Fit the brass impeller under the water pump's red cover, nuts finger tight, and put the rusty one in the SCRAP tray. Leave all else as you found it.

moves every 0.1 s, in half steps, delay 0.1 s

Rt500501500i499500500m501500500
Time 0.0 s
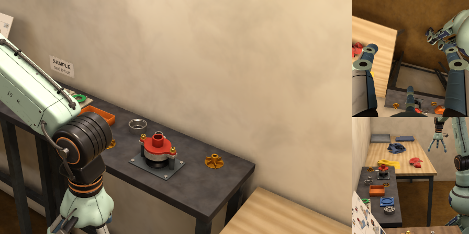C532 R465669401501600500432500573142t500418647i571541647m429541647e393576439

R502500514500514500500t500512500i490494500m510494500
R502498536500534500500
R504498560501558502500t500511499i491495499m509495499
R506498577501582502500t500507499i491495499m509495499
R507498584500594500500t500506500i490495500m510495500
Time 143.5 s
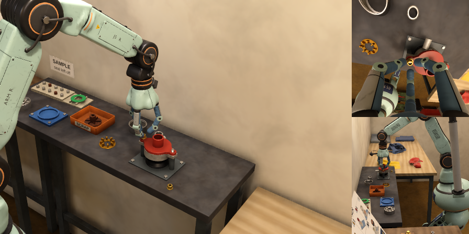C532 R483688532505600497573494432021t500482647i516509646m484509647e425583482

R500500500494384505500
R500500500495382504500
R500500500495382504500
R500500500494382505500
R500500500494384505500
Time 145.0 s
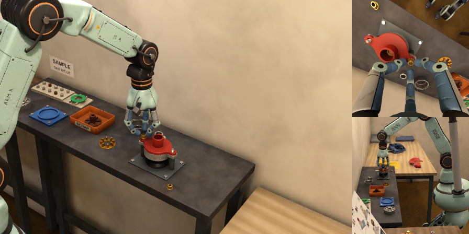C532 R483688532505600497414506551021t500482647i516509646m484509647e425583482

R500520500498448501500t500506500i496498501m505497500
R500514500500474500500
Rt500506500i496498500
Rt500506500i495497500m505497500
R500500500t500501499i495497499m505497499
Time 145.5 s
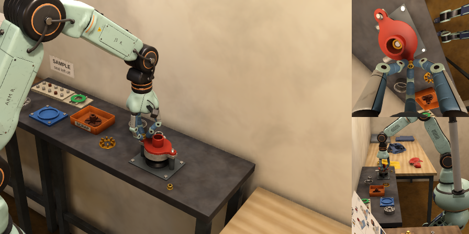C532 R483691532505600497400505508012t500487647i513507647m488507647e426583483

Rt500503498i496498498m504498498
Rt500507495i491495494m508495494
Rt500512494i487492491m513493491
Rt500512494i486492491m514492491
Rm513492492
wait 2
R500500500502548499500
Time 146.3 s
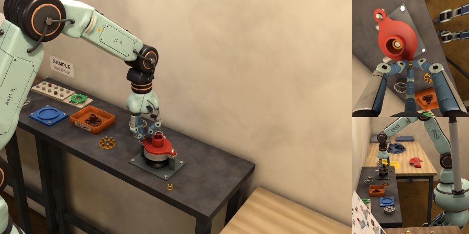C532 R483691532505600497400505508008t500489646i511506646m490506646e426583483

R500500500505596496500
R500500500503612495500
R500500500505616496500
R500500500506616495500
R500500500506614495500
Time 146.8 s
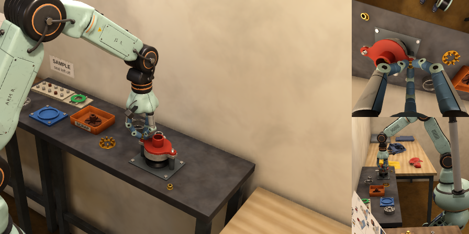C532 R483691532505600496445506584008t500489646i511506646m490506646e427584483

R500498500506612495500
R500498500506614495500
R500500500506614495500
R500500500506616495500
R501500502506614495500
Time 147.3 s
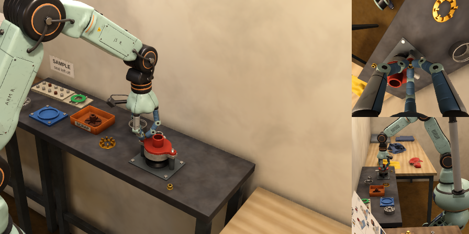C532 R483691532506600496548501588008t500489646i511506646m490506646e426583483

R501500502506616495500
R500498500506614495500
R500500500506616495500
R501500502508614493500
R501498502508614493500
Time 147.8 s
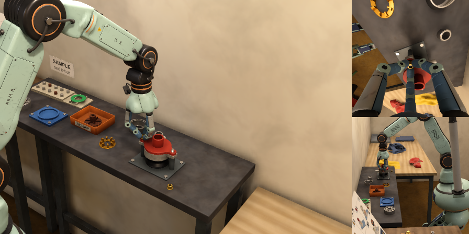C532 R483691532505600496600495508008t500489646i511506646m490506646e426584483

R500498500506616495500
R500500500506614495500
R500500500506614495500
R502498499506614495500
R502500499506614495500
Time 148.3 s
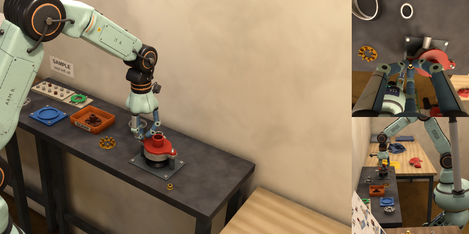C532 R483691532505600496544494410008t500489646i511506646m490506646e426584483

R500500500506616495500
R500498500506612495500
R500500500506606495500t500508496i490495494m510493494
R500500500505566496500t500503499i496498498m503498498
Rt500499500i501500500m499500500
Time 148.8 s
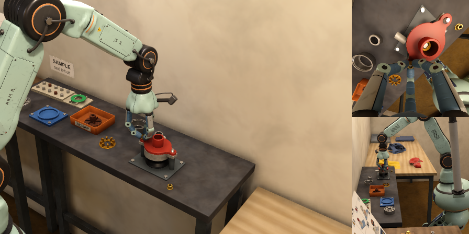C532 R483692532505600497447500415008t500489646i511506646m490506646e426584483

Rt500497500i502501500m497502500
Rt500495500i504502500m496502500
hold
Ri502501500
Ri501501500
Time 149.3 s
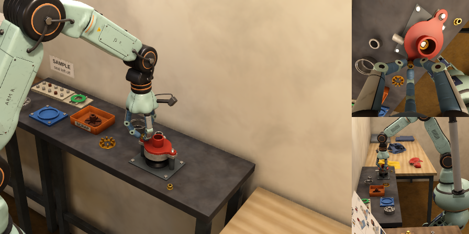C532 R483691532506600497443501418018t500483647i515508647m485509646e426583483

R500498500498498501500t500499500
R500488500498484501500
R500480500497462500500
R500484500496428501500
R500494500494400505500
R500500500492386507500
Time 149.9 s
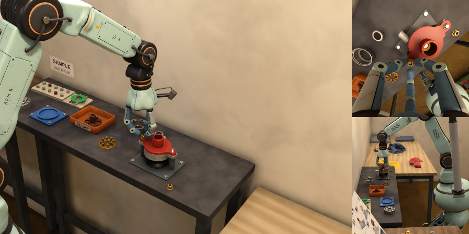C532 R483688532506600496471498404019t500482647i515509647m485509646e425583482

R500502500492382507500
R500500500494382505500
R500500500494382505500
R499500498494384505500
R500500500494384505500
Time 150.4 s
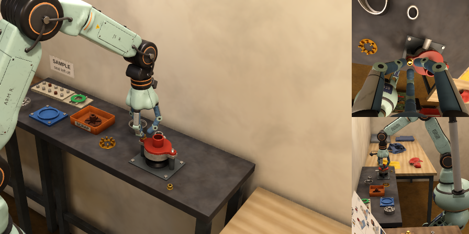C532 R483688532506600496573493432019t500482647i515509647m485509646e425583482

R500500500494384505500
R500500500492384507500
R500500500491382505500
R500500500494380505500
R500500500494384505500
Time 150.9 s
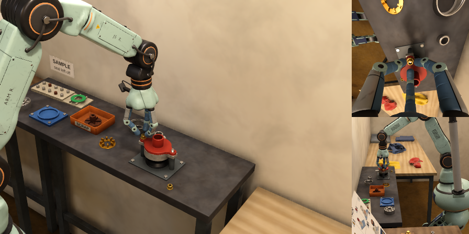C532 R483688532506600496597496525019t500482647i515509647m485509646e425583482

R502500499494384505500
R500502500494382505500
R500500500493382504500
R500500500493384504500
R500500500492384507500
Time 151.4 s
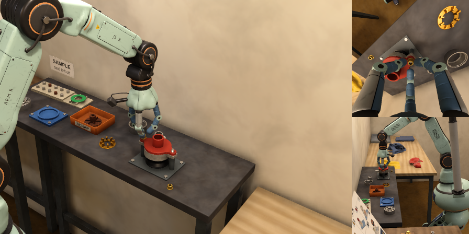C532 R483688532506600496508503600019t500482647i515509647m485509646e425583482

R500500500492382507500
R500500500494382505500
R500500500493384504500
R500502500493390504500
R500512500495416504500
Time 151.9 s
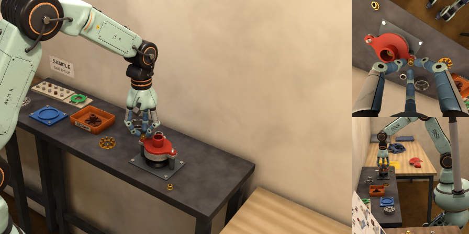C532 R483688532506600496414507551019t500482647i515509647m485509646e425583482

R500520500497446503500t500505500i496498500m504498500
R500514500498476501500
Rt500505500i496497500m504498500
Rt500505500i496497500m504497500
R500500500t500501500i495497500m500499500
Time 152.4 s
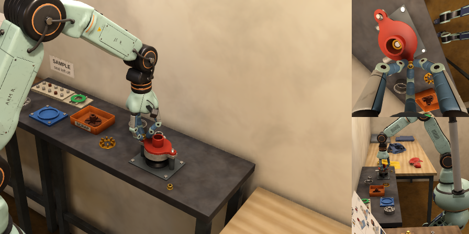C532 R483691532506600496400506508012t500486647i513507647m488507647e426584483

Rt500503498i496498498m504498498
Rt500507496i491495495m509495495
Rt500509496i490495494m511494494
Rt500508496i491495494m510494494
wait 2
R500500500503542497500m509495495
R500500500505584496500
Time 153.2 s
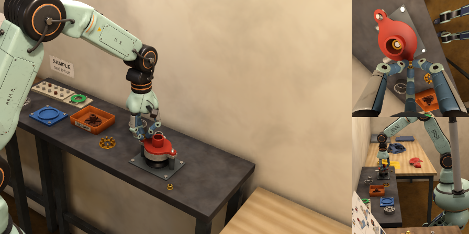C532 R483692532506600496401506512008t500488646i511506646m490506646e426584483

R500500500506598495500i490495494m509494495
R500500500506598495500t500509496i488494494m510493494
R500498500506600495500t500510495i487494493m511492493
R500500500506602495500i486493492m512492492
R500500500507602496500
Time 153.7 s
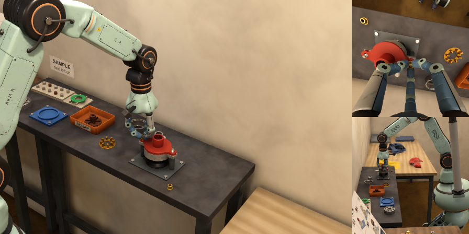C532 R483692532506600496451507587008t500488646i511506646m490506646e426583483

R500500500506600498500
R500500500505598496500i487494493
R500500500506600495500
R500500500506600495500
R501500502506600495500
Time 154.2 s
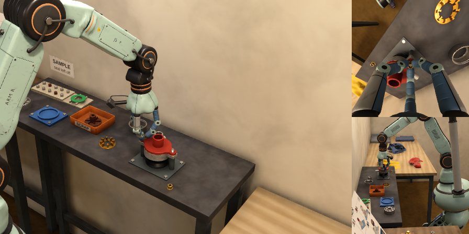C532 R483692532506600496543501590008t500488646i511506646m490506646e426584483

R501500502506600495500
R500500500506598495500
R500500500506598495500
R500500500507600496500
R501500502507600496500t500509495i488495494m511492493
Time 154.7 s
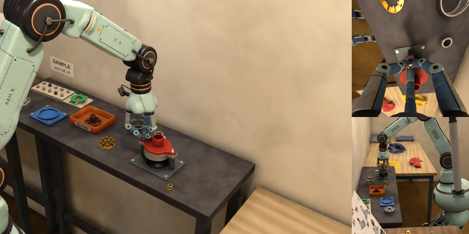C532 R483692532506600496598495517008t500488646i510506646m490507646e426584483

R503500500505600496500t500510495i487494493m512491492
R500498500505598496500
R500500500506600495500
R502500499506600495500
R500498500505592496500
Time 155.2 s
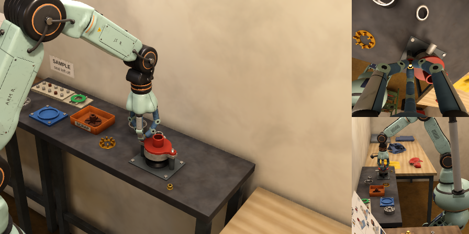C532 R483692532506600496571493430008t500488646i510506646m489506646e426584483

R500500500503558497500
R500500500502520499500
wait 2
Rt500507496i490495494m510494494
Rt500502499i497498498m503498498
Rt500499500i501501500m499500500
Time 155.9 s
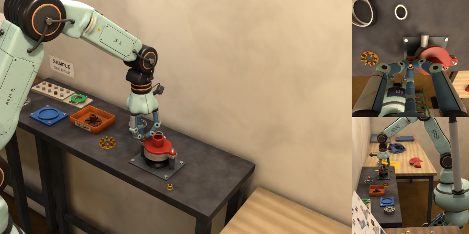C532 R483692532506600496543494410009t500488646i511507646m489506646e426584483

Rt500497500i503502500m497501500
Rt500496500i503502500m497502500
hold
Ri502501500
Rt500498500m499501500
Ri501500500
Ri501500500
Rm499500500
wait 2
R502476499500492500500
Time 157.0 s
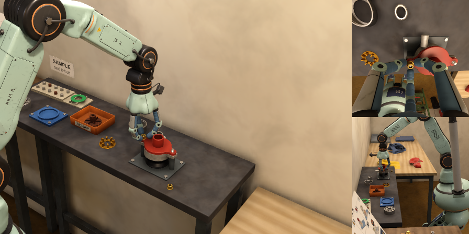C532 R483692532506600496543494410019t500482646i515509646m485509646e426584483

R502450496498480501500
R508434482498450504500
R521432466497418505500
R533454450497404505500
R538480440497400505500
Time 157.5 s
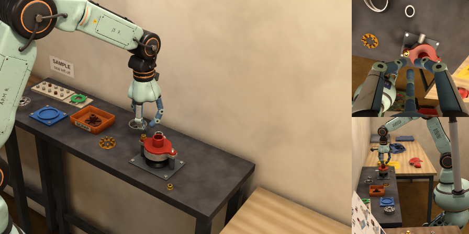C532 R486678528505600497573495432019t500482646i515509646m484509646e423580478

R540500436497398505500
R538514437497396505500
R537526442498398504500
R534534444498400504500
R531542447498400504500
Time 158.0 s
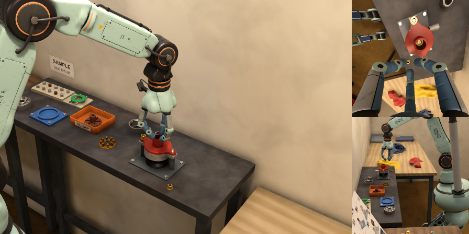C532 R496679511502600499598498522019t500482646i515509646m484509646e425580473

R530548450500398503500
R529560454500398503500
R524566461500402503500
R516560473501424502500
R507546486500448500500
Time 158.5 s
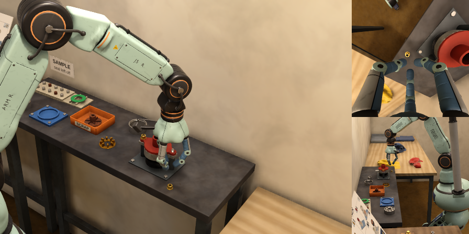C532 R504694498500600500539500592019t500482646i515509646m484509646e435584473

R502526496499472498500
hold
hold
hold
R500522500500508500500
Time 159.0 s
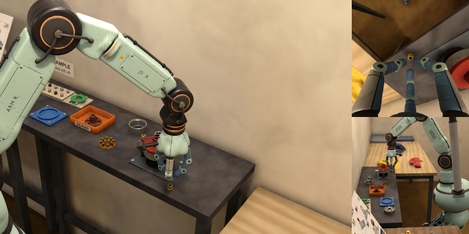C532 R505700496500600500516500599019t500482646i515509646m484509646e438586474

R498544501500514500500
R498546501
R500532500
R500518500
hold
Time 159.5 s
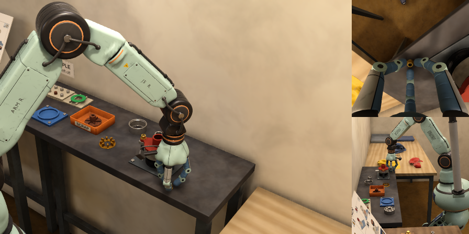C532 R505709496500600500522500598019t500482646i515509646m484509646e442589475

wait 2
Rt500504500i496498500m504498500
hold
Ri496498500m504498500
Rt500504500i496497500m504498500
Rt500504500i496497500m504498500
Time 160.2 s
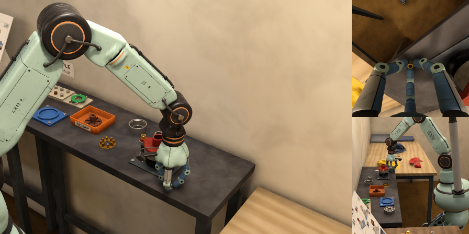C532 R505710496500600500522500598012t500486646i512507647m488507646e443590475

Rt500500499i499499499m501500499
Rt500503498i494496496m506497496
Rt500508496i489493493m511494493
Rt500510495i487493492m513492492
Rm512493493
